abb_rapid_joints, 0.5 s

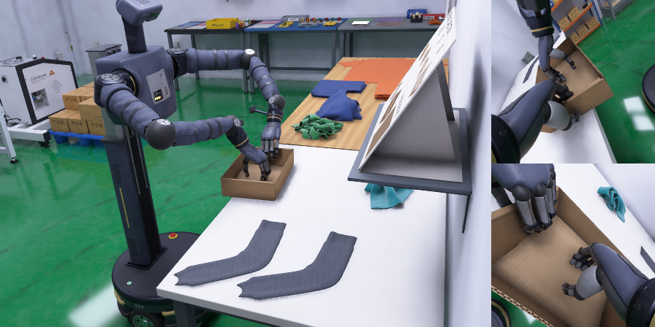R joints 74 29 -97 101 46 -67 71, 523 -51 821, -15 -2 -99, 97 20 -15, 42, tips 15 18 124, 21 75 125, 4 76 125, -13 76 122, -27 78 109. L joints 84 41 -111 89 -51 36 115, 520 101 834, 1 -10 -99, -7 99 -10, 20, tips 15 -38 122, 21 -72 125, 4 -73 125, -12 -72 121, -27 -73 110. Torso joints 682. Base. Camera 1114 -1431 1575, -37 82 -42, 92 38 -8
T_ROB_R: MoveAbsJ [73.8,29.2,-97.0,100.8,46.1,-66.6,70.8], vmax, fine, tool0;
T_ROB_R: g_MoveTo 41.9;
T_ROB_R: Set_thumb [15.2,18.5,124.2];
T_ROB_R: Set_index [21.2,75.3,124.7];
T_ROB_R: Set_middle [3.7,75.5,124.8];
T_ROB_R: Set_ring [-12.8,76.0,121.9];
T_ROB_R: Set_little [-27.2,78.4,109.1];
T_ROB_L: MoveAbsJ [84.1,40.8,-111.1,88.7,-51.4,36.1,114.8], vmax, fine, tool0;
T_ROB_L: g_MoveTo 19.8;
T_ROB_L: Set_thumb [15.1,-37.8,122.5];
T_ROB_L: Set_index [20.6,-72.0,125.0];
T_ROB_L: Set_middle [4.1,-73.0,124.6];
T_ROB_L: Set_ring [-12.4,-71.7,121.4];
T_ROB_L: Set_little [-27.0,-72.9,109.6];
Set_torso [682.5];
Set_base [0.0,0.0,0.0];

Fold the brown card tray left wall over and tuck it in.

T_ROB_R: MoveAbsJ [73.3,28.8,-97.4,99.7,46.9,-66.5,70.2], vmax, fine, tool0;
T_ROB_R: g_MoveTo 44.8;
T_ROB_R: Set_thumb [15.3,18.3,124.3];
T_ROB_R: Set_index [21.2,81.3,126.8];
T_ROB_R: Set_middle [4.7,75.5,125.9];
T_ROB_R: Set_ring [-12.8,75.8,121.8];
T_ROB_R: Set_little [-27.2,78.3,109.1];
T_ROB_L: MoveAbsJ [79.1,43.2,-105.7,87.5,-46.8,37.2,107.3], vmax, fine, tool0;
T_ROB_L: g_MoveTo 3.1;
T_ROB_L: Set_thumb [17.2,-54.6,116.3];
T_ROB_L: Set_index [20.9,-58.8,122.2];
T_ROB_L: Set_middle [4.1,-69.0,123.6];
T_ROB_L: Set_ring [-12.3,-69.2,120.7];
T_ROB_L: Set_little [-27.1,-73.0,109.6];
